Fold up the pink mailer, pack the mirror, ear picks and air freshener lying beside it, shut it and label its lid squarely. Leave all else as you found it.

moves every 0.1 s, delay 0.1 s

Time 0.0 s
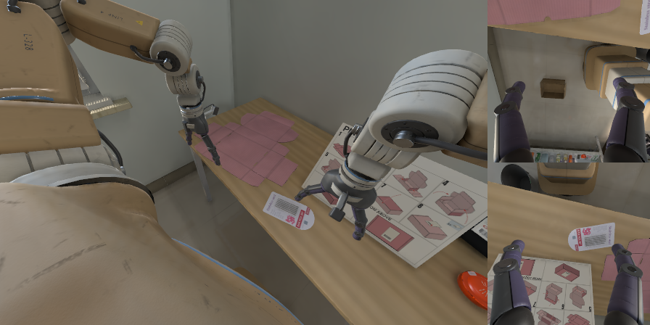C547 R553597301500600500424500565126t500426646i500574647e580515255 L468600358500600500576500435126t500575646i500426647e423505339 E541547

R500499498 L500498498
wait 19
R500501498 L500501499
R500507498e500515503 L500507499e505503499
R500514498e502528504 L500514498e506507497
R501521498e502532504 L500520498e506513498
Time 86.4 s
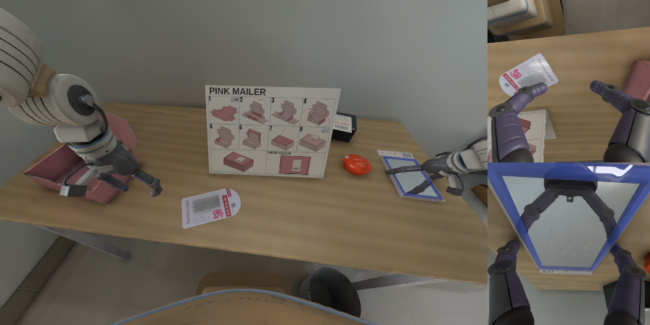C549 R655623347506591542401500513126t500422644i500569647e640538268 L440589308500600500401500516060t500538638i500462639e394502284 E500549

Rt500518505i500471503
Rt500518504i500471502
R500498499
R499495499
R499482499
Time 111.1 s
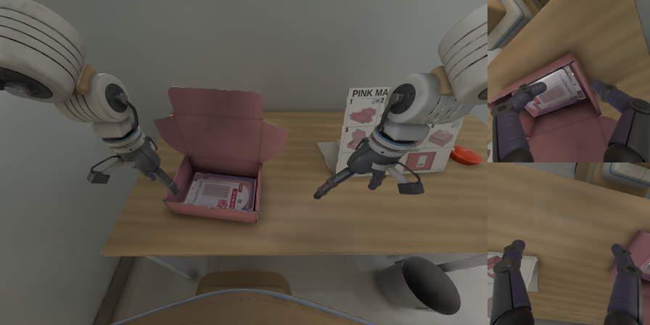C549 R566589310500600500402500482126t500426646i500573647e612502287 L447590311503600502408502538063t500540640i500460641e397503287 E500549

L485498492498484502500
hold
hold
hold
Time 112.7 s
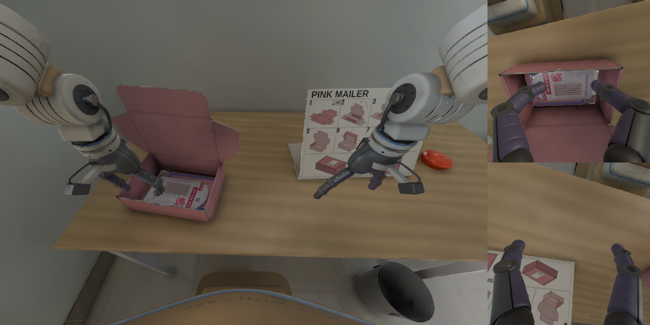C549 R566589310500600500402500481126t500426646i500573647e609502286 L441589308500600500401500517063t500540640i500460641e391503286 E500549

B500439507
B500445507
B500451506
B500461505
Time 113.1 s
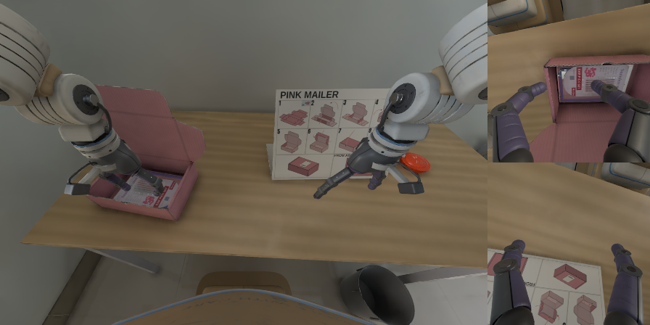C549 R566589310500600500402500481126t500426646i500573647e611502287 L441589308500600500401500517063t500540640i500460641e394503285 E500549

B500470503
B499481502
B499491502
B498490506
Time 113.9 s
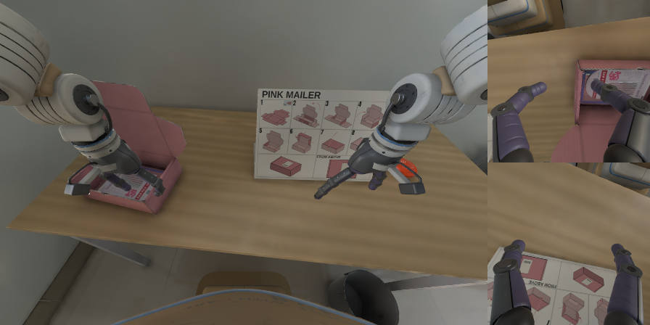C549 R567589309500600500402500482126t500426646i500573647e613502286 L441589308500600500401500517063t500540640i500460641e395503286 E500549

B497487508
hold
hold
hold
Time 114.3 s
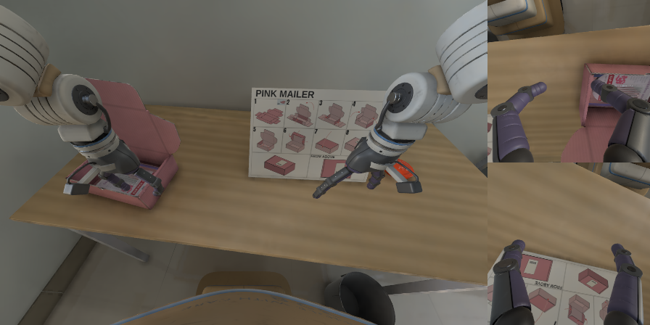C549 R566589310500600500402500481126t500426646i500573647e612502287 L440590309500600500401500517063t500540640i500460641e395503285 E500549

hold
hold
hold
hold
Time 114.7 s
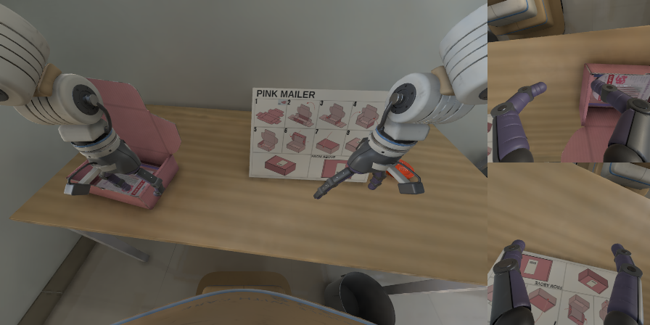C549 R566589310500600500402500481126t500426646i500573647e612502287 L441589308500600500401500517063t500540640i500460641e394503285 E500549

hold
hold
hold
hold
hold
Rt500499500i500501500
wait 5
R526502503503505500500t500505500i500495500
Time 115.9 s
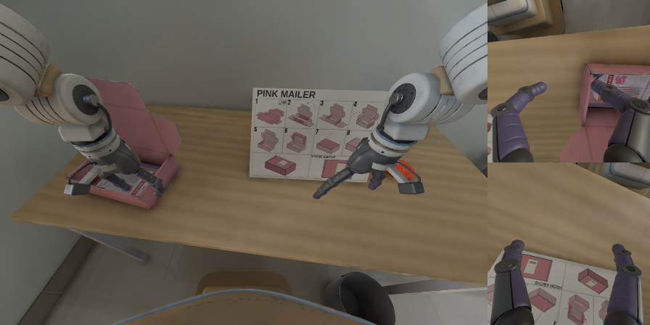C549 R566589310500600500402500481126t500425646i500574647e612502287 L441589308500600500401500517063t500540640i500460641e395503285 E500549

R553506508505509500500
R563508510505510500500
R562508512506510499500t500503499i500497499e534519472
R561508515506511498500t500503500i500496500e528518474
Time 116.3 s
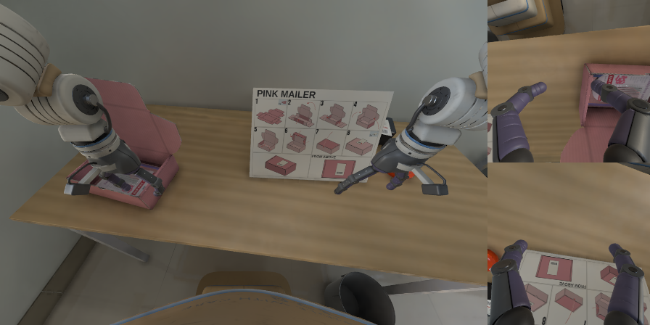C549 R584592313500600505400500492123t500430646i500569647e625508279 L441589308500600500401500517063t500540640i500460641e394503285 E500549

R559507518506511498500t500504500i500496500e521518479
R559507523506510499500t500501500i500499500e516517484
R558506527506510499500t500504501i500492501e509513492
R554506531506510498500t500501500i500499500e502508501
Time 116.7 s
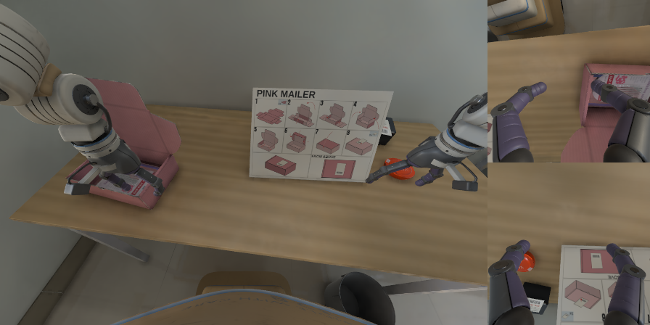C549 R613596324501599514400500510115t500434646i500565647e636518268 L441589309500600500401500517063t500540640i500460641e394503286 E500549

R550506534506509498500t500505501i500491501
R549505539505508498500t500499499i500502499
R545503542505508498500t500499499i500503499
R541503543505507498500e481513535
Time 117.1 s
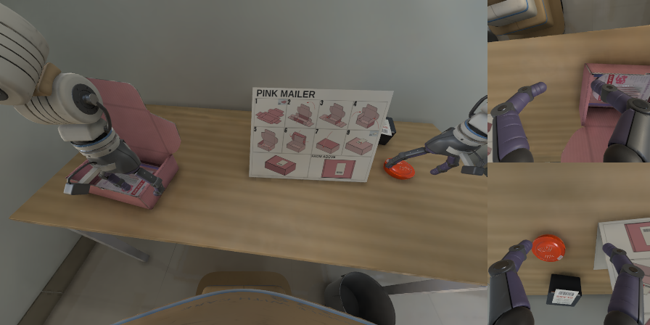C549 R635599340504598519403500523107t500436647i500560647e633520275 L441589308500600500401500517063t500540640i500460641e394503285 E500549

R537503540505507498500
R525502527504505498500
R510499512
hold
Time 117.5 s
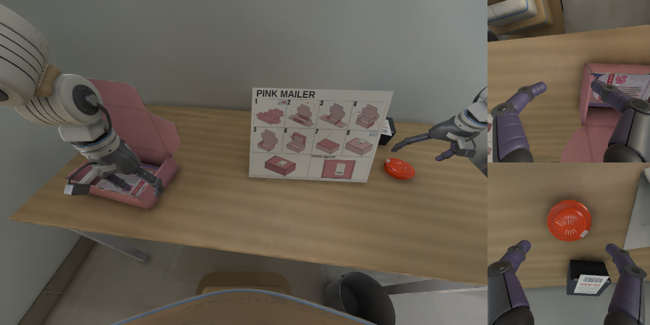C549 R649601354507597524405500531112t500435646i500564647e625524286 L441589308500600500401500517063t500540640i500460641e394503285 E500549

hold
hold
hold
R497498499
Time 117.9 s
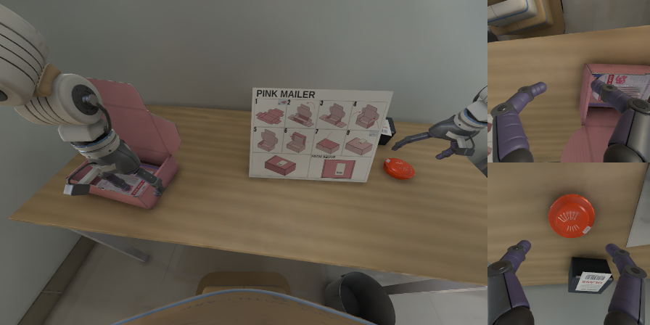C549 R649601354508597524405500531112t500435646i500564647e626524286 L441589308500600500401500517063t500540640i500460641e394503285 E500549

R496498499
hold
hold
R498501499
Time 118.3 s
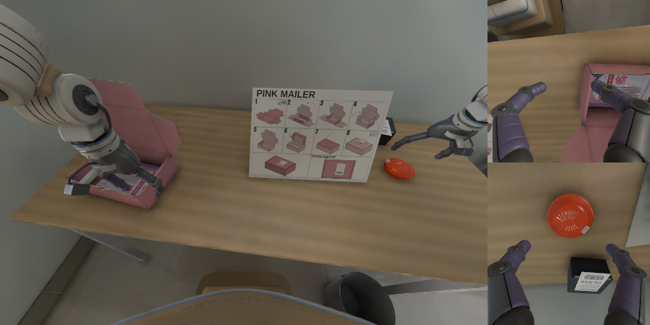C549 R648601355508597525405500531112t500435646i500564647e626524286 L441589308500600500401500517063t500540640i500460641e394503285 E500549

R497517498
R497534497
R498537497
R498532498
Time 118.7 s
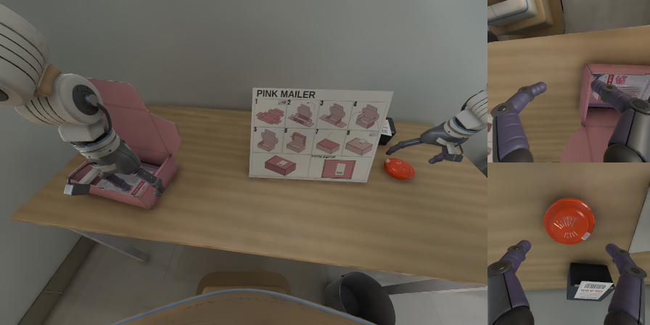C549 R648612354508597524405500530112t500435646i500564647e627531286 L441589308500600500401500517063t500540640i500460641e394503285 E500549

R499524498
R499517498
R499508498
hold
